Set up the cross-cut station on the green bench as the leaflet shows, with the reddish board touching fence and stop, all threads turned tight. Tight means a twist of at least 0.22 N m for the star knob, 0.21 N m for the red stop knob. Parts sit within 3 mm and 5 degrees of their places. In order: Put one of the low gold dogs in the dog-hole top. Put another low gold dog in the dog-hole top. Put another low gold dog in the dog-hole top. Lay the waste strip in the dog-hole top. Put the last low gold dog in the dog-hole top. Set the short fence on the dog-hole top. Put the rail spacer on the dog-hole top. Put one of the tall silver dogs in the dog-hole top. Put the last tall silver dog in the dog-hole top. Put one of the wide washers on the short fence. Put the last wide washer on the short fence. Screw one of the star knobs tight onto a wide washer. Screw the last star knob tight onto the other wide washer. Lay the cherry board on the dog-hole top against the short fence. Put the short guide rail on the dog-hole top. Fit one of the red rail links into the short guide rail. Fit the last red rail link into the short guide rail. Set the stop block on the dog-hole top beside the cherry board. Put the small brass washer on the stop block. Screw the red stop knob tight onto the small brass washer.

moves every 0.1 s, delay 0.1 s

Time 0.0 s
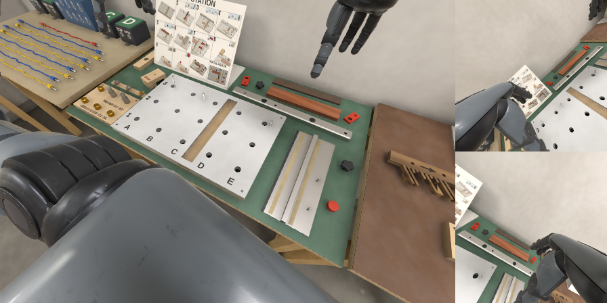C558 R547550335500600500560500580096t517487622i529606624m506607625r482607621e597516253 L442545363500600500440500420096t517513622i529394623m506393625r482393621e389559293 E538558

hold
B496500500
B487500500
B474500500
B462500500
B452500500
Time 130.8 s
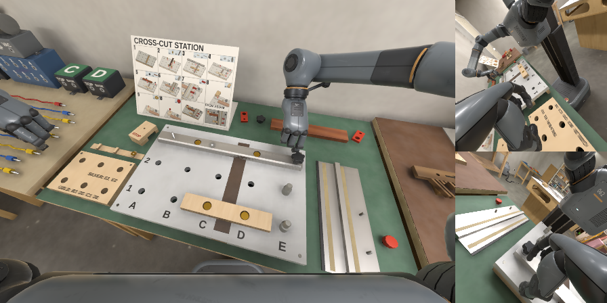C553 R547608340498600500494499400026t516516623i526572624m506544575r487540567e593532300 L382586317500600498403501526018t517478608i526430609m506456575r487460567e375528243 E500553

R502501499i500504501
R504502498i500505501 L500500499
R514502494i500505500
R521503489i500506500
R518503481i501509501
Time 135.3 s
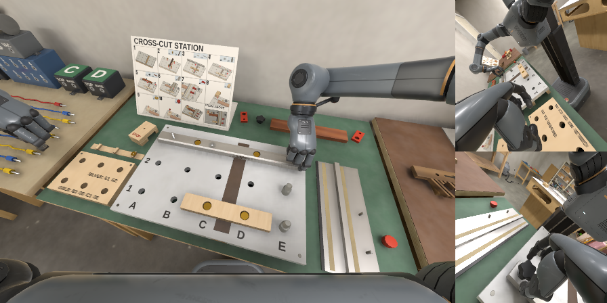C553 R550611325499600500494500400028t516516623i526577625m506544575r487540567e602530292 L382586317500600498403501526018t517478608i526430609m506456575r487460567e375528243 E500553

R500500501500515500500 L500500500
R499499502500520500500
R500499501500522500500
R501499501500518500500
R500500500500513500500t501502500i500496500
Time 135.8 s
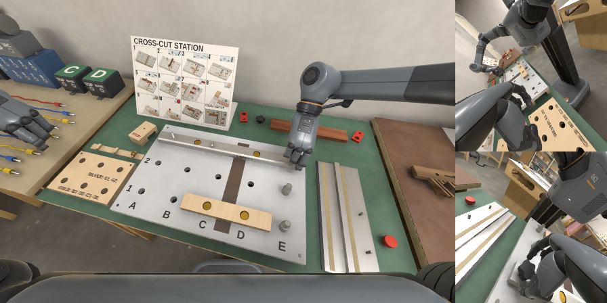C553 R550610326499600500464500407028t516516623i526577625m506544575r487540567e605530289 L382586317500600498403501526018t517478608i526430609m506456575r487460567e375528243 E500553

R500501500500507500500t500508500i499491499
Ri499487499
R500500500t501502500i500497499
Rt501510498i499492498m500500498r500500498
Rt503522495i499482494m500500497r500500497
Rt503531491i498475490
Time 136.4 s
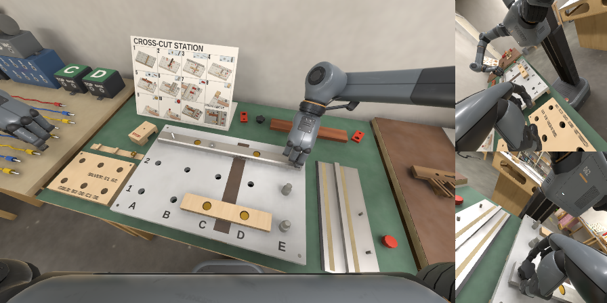C553 R550610326499600500456500410022t516518624i525568624m506544575r487540566e606530287 L382586317500600498403501526018t517478608i526430609m506456575r487460567e375528243 E500553

Rm500500497r500500497
Rt504532490i498473489m500500497r500500497
R500499499500502500500m500500497
R500499500499512500500t506531491m500500497r500500497
R499499500499522500500m500500497
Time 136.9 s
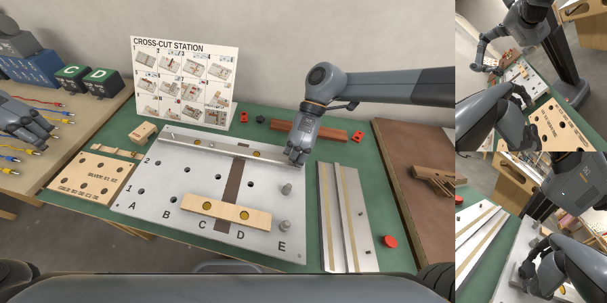C553 R550610326499600500455500411018t514521623i525566624m506544570r487540562e607530287 L382586317500600498403501526018t517478608i526430609m506456575r487460567e375528243 E500553

R499499500500526500500
R500499500500527500500m500500497r500501497
R500499500500528501500
R500499500500528501500e512496478
R500499500500527500500t509532490m500501498r500501499
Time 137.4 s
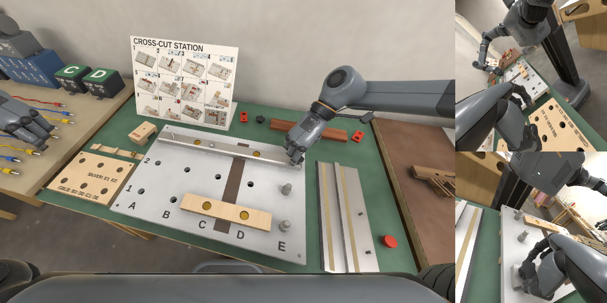C553 R550610327499600500419499442018t513521623i525566624m506544565r487541558e613530278 L382586317500600498403501526018t517478608i526430609m506456575r487460567e375528243 E500553

R500499500500527500500
R500499500500527500500
R500499500500527500500
R501499500500527501500
R501499499500527501500
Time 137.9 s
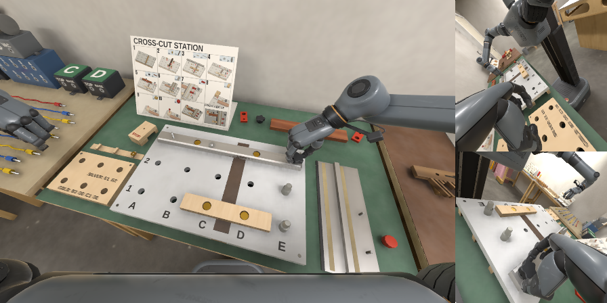C553 R550610327499600500400499490019t514521623i525566624m506545564r487542557e619529266 L382586317500600498403501526018t517478608i526430609m506456575r487460567e375528243 E500553

R500499499500528500500
R500499499499527500500
R500499499499527500500
R500499499500527500500
R500499498500527500500
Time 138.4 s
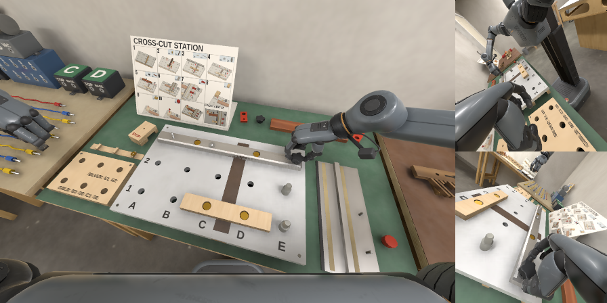C553 R551610327499600499409499541018t514521623i525567624m506545564r487542557e622528255 L382586317500600498403501526018t517478608i526430609m506456575r487460567e375528243 E500553

R500500498500525500500
R500499499500516500500t510531491r500501500
hold
R499499499500501499500
hold
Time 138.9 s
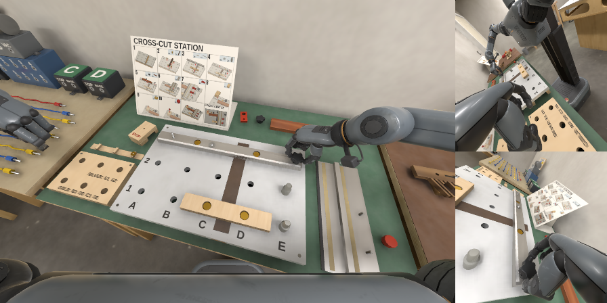C553 R551610327498600500428499570018t513521623i525567624m506545564r486543557e623527250 L382586317500600498403501526018t517478608i526430609m506456575r487460567e375528243 E500553

hold
R499500499t509524494i498479492
Rt503508499i499492498
Rt500499500i500501500
Rt500499500i500501500
R500500499t500499500i500502500
Rt501499500i500502500
Rt502495500i501506500m500500502r500499501
Rt504495500i501507500m500499505r500499505
